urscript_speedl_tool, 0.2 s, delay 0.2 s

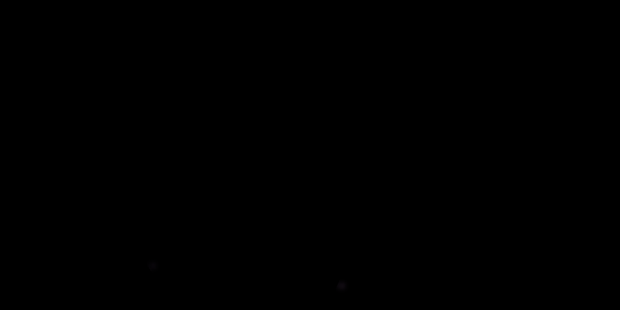R 607 985 695, 34 88 32, -68 0 73, 96. Base. Camera 1386, 0 62 79, 100 0 0

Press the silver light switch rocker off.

halt
